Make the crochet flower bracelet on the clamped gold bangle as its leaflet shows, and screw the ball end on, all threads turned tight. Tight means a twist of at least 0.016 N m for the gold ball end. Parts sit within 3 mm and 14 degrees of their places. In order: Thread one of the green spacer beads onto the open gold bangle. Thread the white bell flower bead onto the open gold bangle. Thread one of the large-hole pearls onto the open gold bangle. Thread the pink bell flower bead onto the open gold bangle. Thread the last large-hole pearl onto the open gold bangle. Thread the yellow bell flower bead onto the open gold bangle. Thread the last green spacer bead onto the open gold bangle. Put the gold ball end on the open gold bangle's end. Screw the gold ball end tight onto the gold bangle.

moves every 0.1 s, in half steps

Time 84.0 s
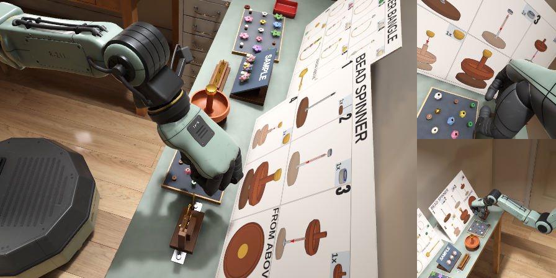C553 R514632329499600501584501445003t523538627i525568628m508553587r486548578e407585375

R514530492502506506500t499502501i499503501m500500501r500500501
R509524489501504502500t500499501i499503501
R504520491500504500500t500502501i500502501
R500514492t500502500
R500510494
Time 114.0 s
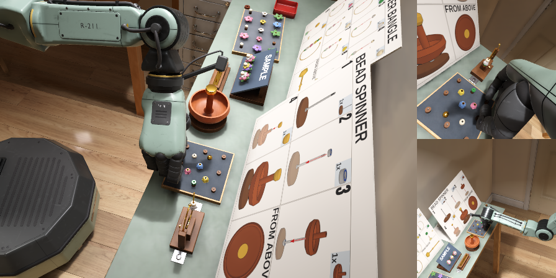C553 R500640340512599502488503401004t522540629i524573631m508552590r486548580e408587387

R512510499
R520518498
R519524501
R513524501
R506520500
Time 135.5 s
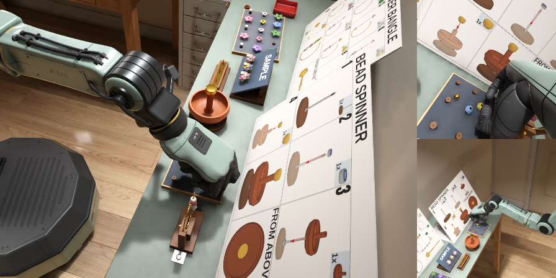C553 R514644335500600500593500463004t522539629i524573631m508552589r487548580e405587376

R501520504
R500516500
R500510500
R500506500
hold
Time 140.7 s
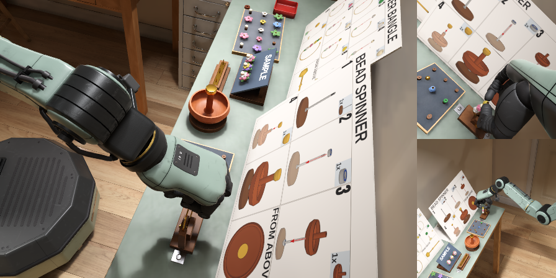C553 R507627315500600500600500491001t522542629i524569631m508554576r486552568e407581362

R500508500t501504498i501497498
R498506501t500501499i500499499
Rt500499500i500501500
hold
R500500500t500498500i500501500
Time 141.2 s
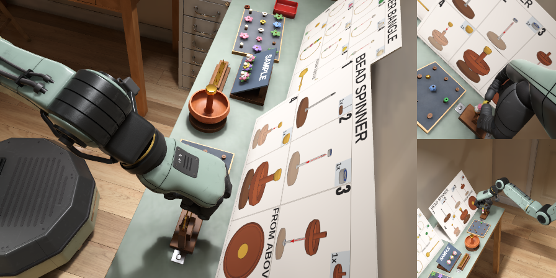C553 R507628315500600500600500491002t522542629i524570631m508554576r486552568e407581362

Rt500498500i500502500
Ri499503500m500499505r500498505
Rm500499507r500499506
Rm500500507r500499506
Rm500500507r500499506
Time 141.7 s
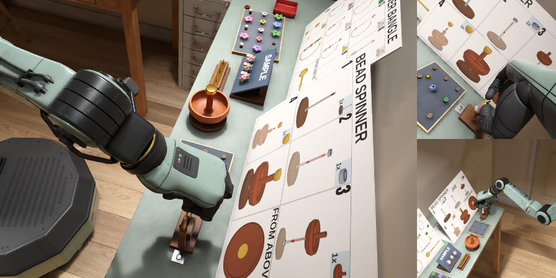C553 R507628315500600500600500491005t522540628i524573631m508553582r486551573e407581362

Rm500499506r500498505
R500496500r500498505
R500490500m500500502
R500474500m500500502
R497456503
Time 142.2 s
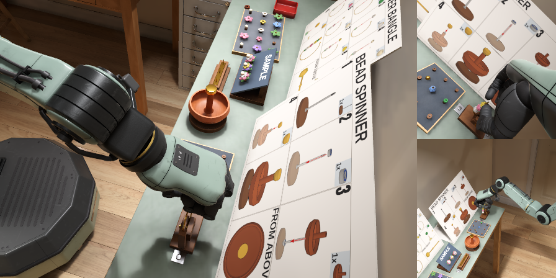C553 R507625315500600500600500491004t522539629i524573631m508553588r487548580e407581362

R483444513
R464442525
R444452543
R437470558500502500500
R465516558
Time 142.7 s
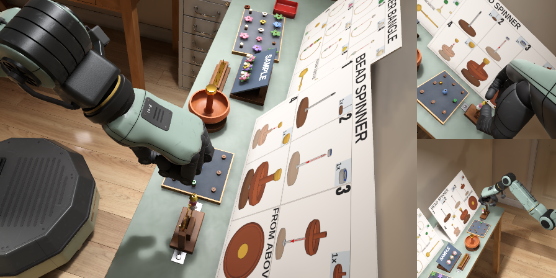C553 R496612324501600499599499490004t522540628i524573631m508552589r487548580e399587368

R503558547502504501500
R536582525
R551586504501502502500
R548574494
R535558492
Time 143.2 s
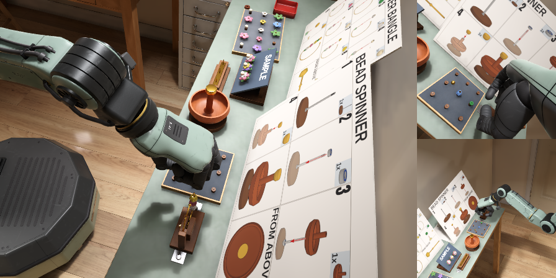C553 R504631329499600500599501488004t522540629i524573631m508552589r487548580e400588371

R522542496
R512528499
R506514498
hold
hold
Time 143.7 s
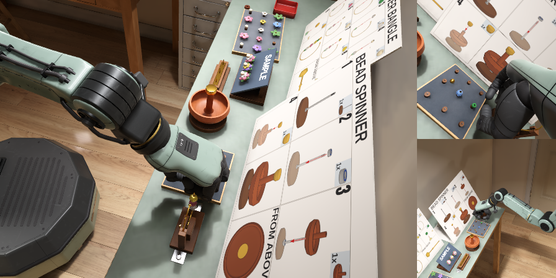C553 R508638329500600500599500488004t522540629i524573631m508552589r487548580e402587370

hold
hold
hold
R501512510
R503522518
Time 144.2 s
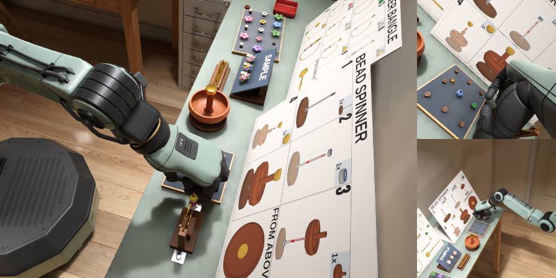C553 R508639330500600500599500488004t522540629i524573631m508552589r487548580e402587371

R503526516
R500524508
R499520504
R501516502
R500512500
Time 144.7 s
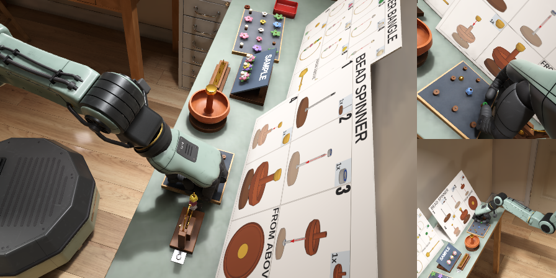C553 R508645332500600500599500488004t522540629i524573631m508552589r487548580e401588372

R500506500
hold
hold
Rt500503500i500496500
Rt500505500i501494500
hold
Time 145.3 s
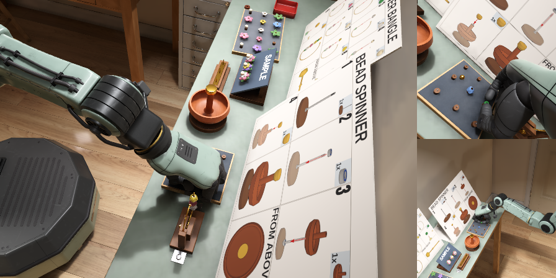C553 R508646332500600500599500488000t522543629i524569631m508552589r487548580e401588372

Rt500503500i501494499
Rt500503500i500494499
Rt500500499i500498499
Rt501502498i501497498m500500496r500500497
Rr500500496
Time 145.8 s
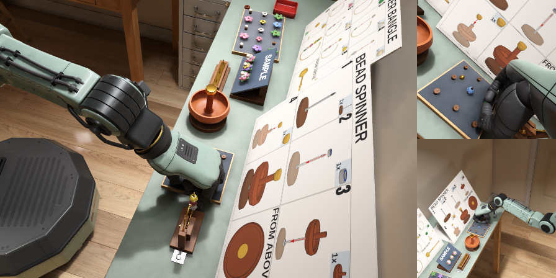C553 R508646332500600500599500488000t522543628i525566631m508552588r487548578e401588372

R500498500t501505498i501496498
R500496500t500504499m500500496r500500497
R500490500t500503499i500498499m500500496r500500497
R500480500r500501497
R500472500
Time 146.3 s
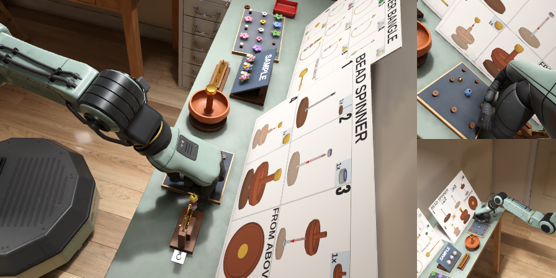C553 R508643332500600500599500488000t522543629i525567631m508552582r487549573e401588372

R500468500
R500474500
R500488500
hold
hold
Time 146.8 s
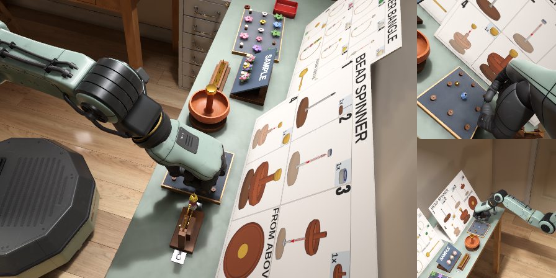C553 R508639332500600500599500488000t522543629i525567631m508552582r487549573e401588372

R499480498
R500458494
R500440477
R499436461500496500500
R499438444
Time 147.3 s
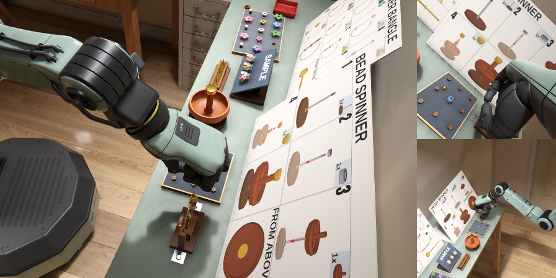C553 R508625326501600499599499489000t522543629i525567631m508552582r487549573e404586369

R499450438501496502500
R497472447
R498492463
R499506482
R500510494
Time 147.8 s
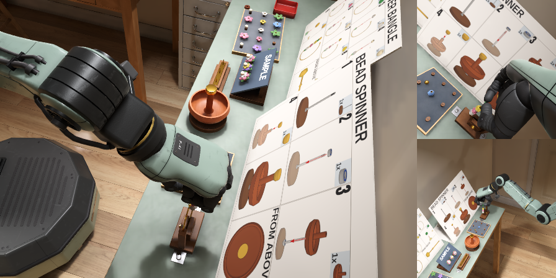C553 R507621315500600500600500491000t522543629i525567631m508552582r487549573e408581361

hold
hold
hold
R498502501
R499506502
R501508502
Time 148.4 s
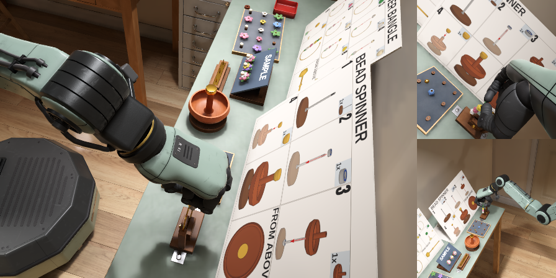C553 R507622315500600499600500491000t522543629i525567631m508552582r487549573e407581362

R500508500
R500508500
R500508500
R500510500
R500512500
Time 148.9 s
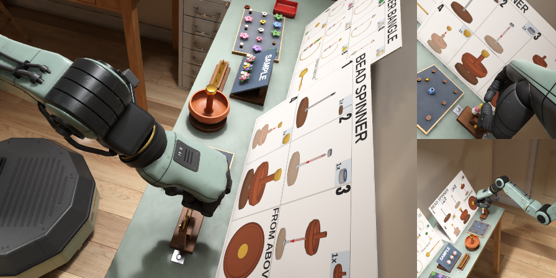C553 R508625315500600499600500491000t522544628i525567631m508552582r487549573e407581362

R498510501
hold
hold
hold
Rt500501499i500498499
Rt500499500i500499500
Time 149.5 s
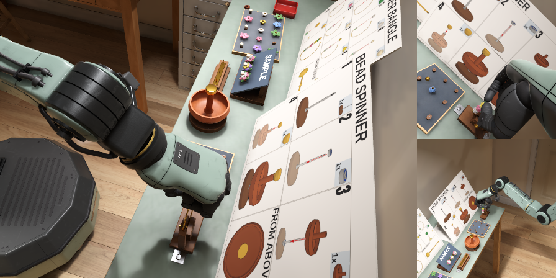C553 R507626315500600499600500491000t522544628i525567631m508552582r487549573e407581362

R500500500i500501500
Rt500499500
Rt500498500i500502500
Rt500498500i500502500
Rt500496500i499505500m500500501r500500501
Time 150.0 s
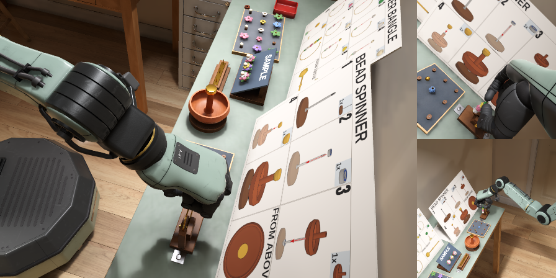C553 R507626315500600499600500491000t522542628i525569631m508552582r487549573e407581362

Rt500498500m500500504r500499504
Rm500500506r500499505
Rm500500506r500499505
Ri500500499m500500503
Rm499500502r500500502
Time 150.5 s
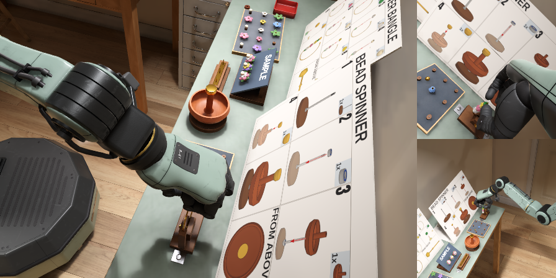C553 R507626315500600499600500491004t522540628i524573631m508552588r487548579e407581362

R500496500
R500494500
R500488500
R500480500
R502478514499496496500
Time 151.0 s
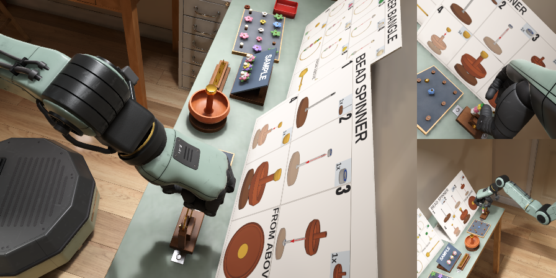C553 R508622315500600499600499491004t522540628i524573630m508552589r487548579e407581362

R508486535493488491500
R512508557490480488500
R516532570487474485500
R517550580485470485500
R521554588487468489500
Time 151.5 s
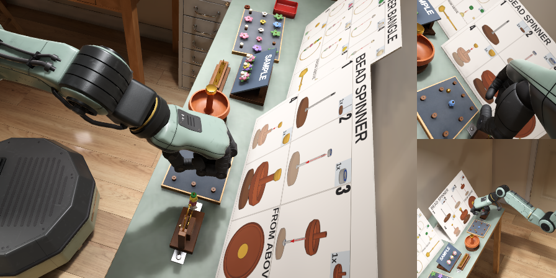C553 R512629333513599490598488514004t522540628i524573630m508552589r487548579e401587370

R519548582490470493500
R517540568493476498500
R514534548496484499500
R510526522499492498500
R504520507
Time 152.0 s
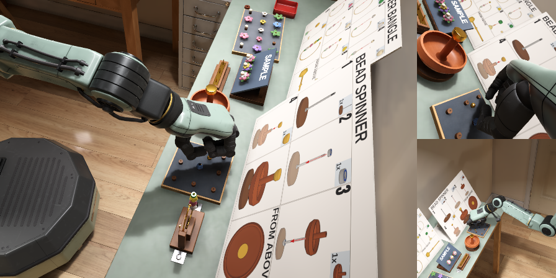C553 R516639346518598487594487531004t522540628i524573630m508552589r487548579e401589376

hold
R500500500500500500500
hold
hold
R502514506
R501526512
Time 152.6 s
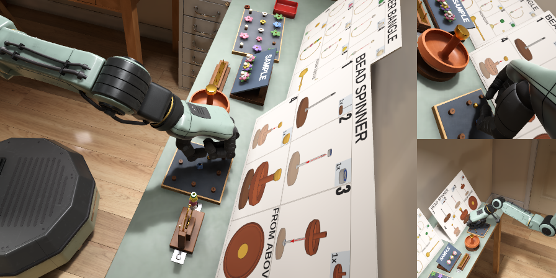C553 R516641347518598488594487531004t522540628i524573630m508552589r487548579e401589376

R501528510
R502524506
R501520504
R501516502
R500512500
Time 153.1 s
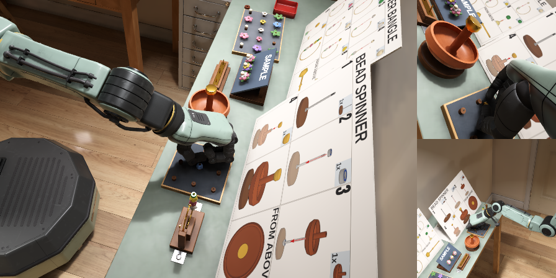C553 R516647349517598488594487531004t522540628i524573630m508552589r487548579e401589377

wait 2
Rt500501500i500499500
R500502500t500504500i500495500
hold
Ri500495500
R500500500t500503501i500495500
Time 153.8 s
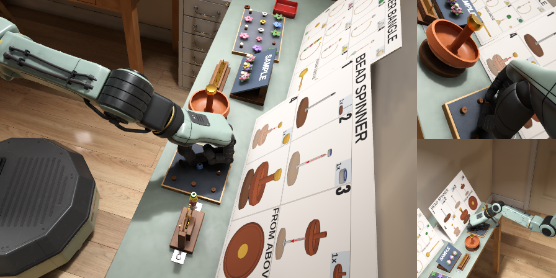C553 R516647349518598488594487531000t522544628i524569631m508552589r487548579e401589377

Ri500495500
Rt500499500i500499499
Rt501501498i501498497m500500499r500500499
Rt501503497i501496497m501500496r500500496
R500498500
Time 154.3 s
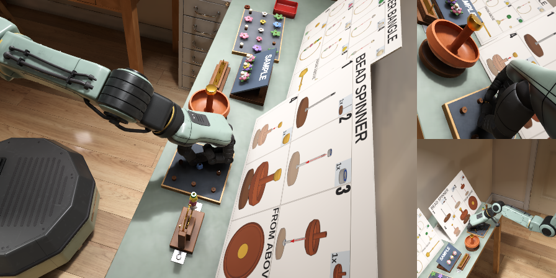C553 R516647349518598488594487531000t522543628i525567630m508552588r487548578e401589377

R500494500m500500496r500500496
R500484500m500500496r500500497
R500476500m500500496r500500497
R500470500m500500496r500501497
R500470500m500500496r500501497
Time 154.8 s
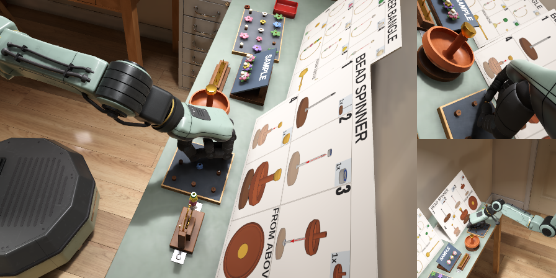C553 R516642349518598488594487531000t522543628i525567630m508552581r487549573e400589377

R500480500
Rm500500497r500501497
hold
Rm500501498r500501498
R499496498
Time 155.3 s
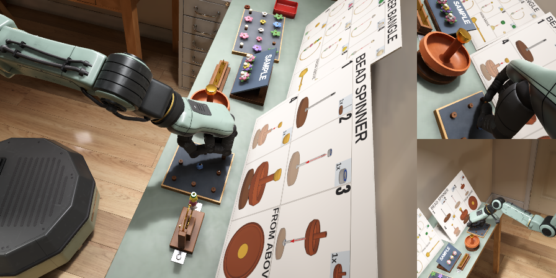C553 R516640348518598488594487531000t522543628i525567630m508553577r487550569e400589377

R498480492499500498500m500502499r500502499
R495464483498504494500
R486458458497506488500
R477460434493508483500
R474460418495508489500
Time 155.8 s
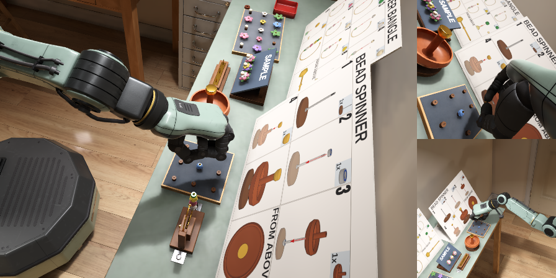C553 R513630337526595483594479527000t522543628i525567630m508554576r486552568e396591376

R478458417500508500500
R483454420504510513500
R487456425508510521500
R488468437506506515500
R489486453502504506500
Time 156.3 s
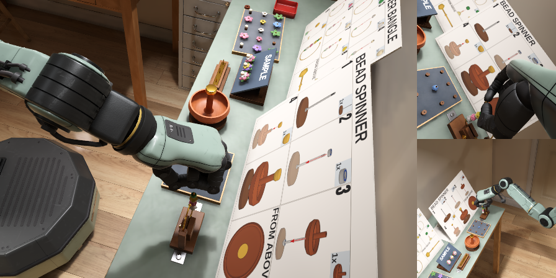C553 R509620317515598486597487519000t522543628i525567630m508554576r486552568e402585364

R491500476499504502500
R496508493
R500508500
hold
hold
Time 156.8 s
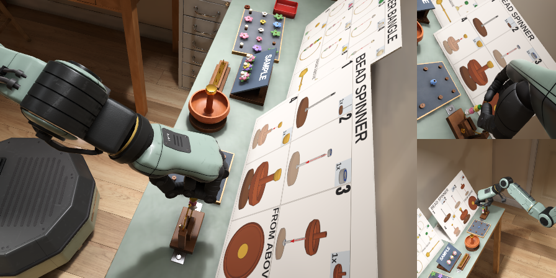C553 R508621315514598485598488518000t522543628i525567630m508554576r486552568e402584363

hold
R501500502
R501504502
R500508500
R500508500
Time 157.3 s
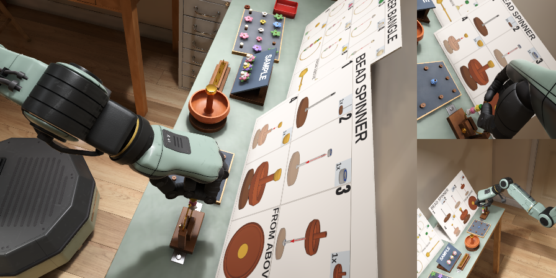C553 R508622315514598485598488518000t522543628i525567630m508554576r486552568e402584363

R500506500
R500506500
R500506500
R500506500
R500506500
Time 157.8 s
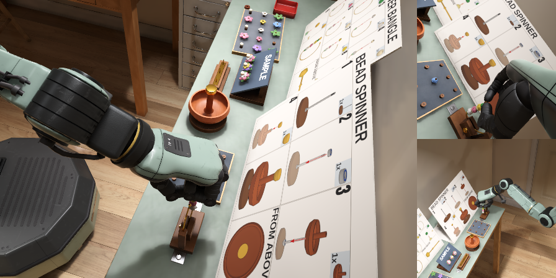C553 R508624315515598485598488518000t522543628i525567631m508554576r486552568e402584363

hold
hold
Rt500502499i500498499
Rt500500501i500499500
Rt500499500i500501500
hold
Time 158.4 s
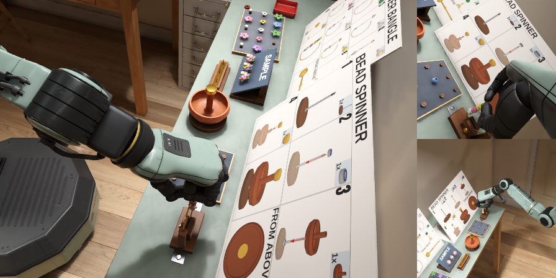C553 R508624315515598485598488518000t522543628i525568631m508554576r486552568e402584363

Rt500498500i500502500
R500500500t500498500i500502500
Rt500497500i499503500
Rt500498500
Rt500499500i499503500m500499505r500498505
Ri500502500m500498509r500499506
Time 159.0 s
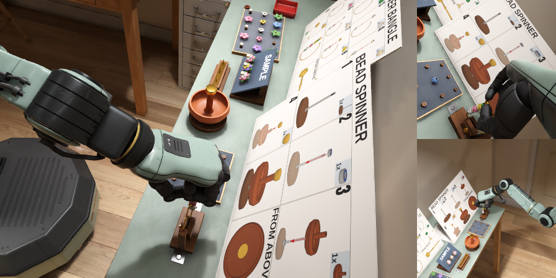C553 R508624315514598485598488518004t522540628i524572631m508554577r487552568e402584363

R500500500505500503500t500500501m500498509r500499506
R501500498513500511500m500500507r500499506
R503500497518502518500m500500505r500498505
R503500497520502519500m500500503r500498505
R502500499517500514500m500500502
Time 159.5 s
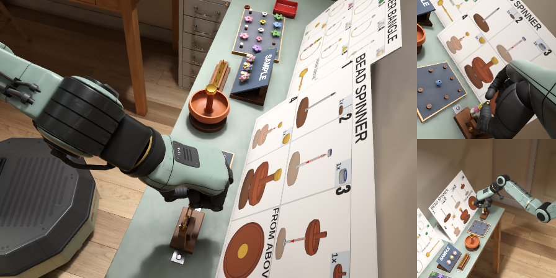C553 R508625315503600497599497516004t522540629i524573631m508552588r487549578e408579358

hold
R498498501501500502500
hold
hold
Rt500504500i500496500
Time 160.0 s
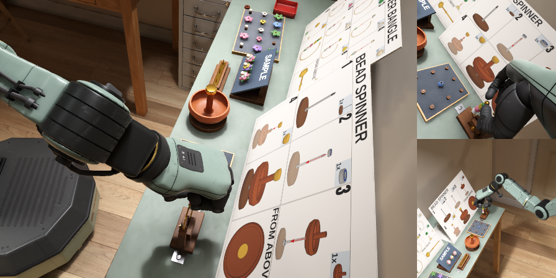C553 R508624315500600500599500516004t522540629i524573631m508552589r487548580e410577357

Rt500505500i500495500
hold
Rt500499500i500495500
Ri500499500
Rt501501498i501498498r500500499
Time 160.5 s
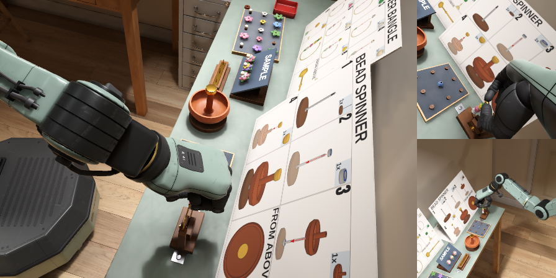C553 R508624315500600500599500516000t522542629i524568631m508552589r487548580e410577357

Rt501505497i501496497m500500496r500500496
Rt501505498
Rr500500496
Rm500500496r500500497
Rm500500496r500500497
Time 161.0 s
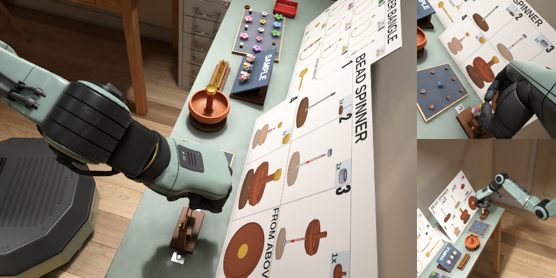C553 R508624315500600500599500516000t522544628i525567630m508553585r487549575e410577357

Rr500501497
Rm500500496r500501497
hold
Rm500500496r500501497
hold
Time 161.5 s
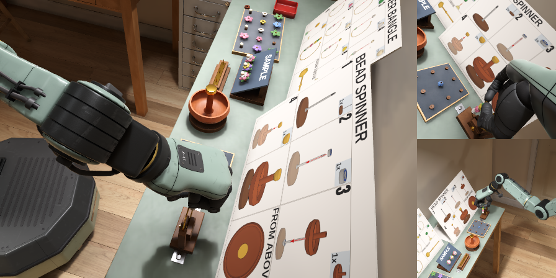C553 R508624315500600500599500516000t522544628i525567630m508553579r487550570e410577357

Rm500501497r500501497
hold
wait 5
Rt500501499i500499499m500500501r500500501
Rt500496500i501504500m500500503r500499502
Rt498495500m500500504r500499503
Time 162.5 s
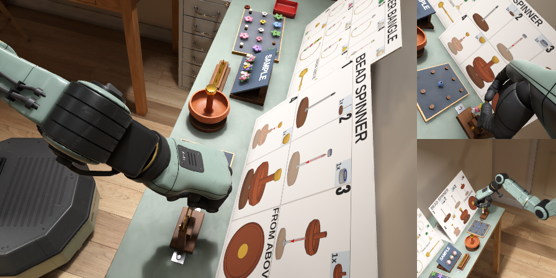C553 R508624315500600500599500516000t522543628i525568630m508554577r487550568e410577357

Rt495497500i505503500r500499503
Rt491501500i508499500m500500503r500500503
Rt490505500i509496500
Rt493506500i505495500m500500502r500500502
Rt499506500i501494500
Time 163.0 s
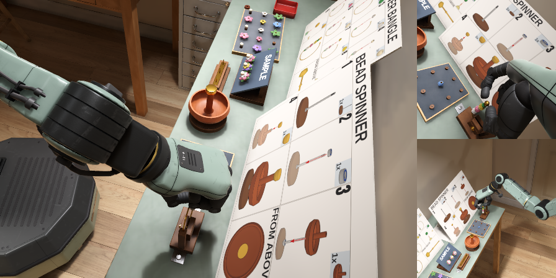C553 R508624315500600500599500516000t511544628i535568630m508554581r487550572e410577357

Rt504507499i497493498m500500501
Rt506507499i495493498m500500501r500500501
Rt506504499i496496498
Rm500500501r500500501
Rt506503498i498497498
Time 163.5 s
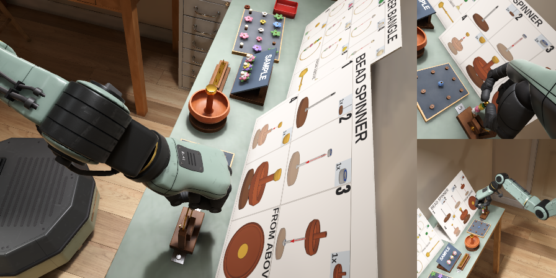C553 R508624315500600500599500516000t514548629i531564630m508554583r487550574e410577357

Rt506503498i497497498
Rt507503497i496498497m500500501
Rt507503497i496497497r500500501
Rt507504497i497497497
Rt506504498i498496497
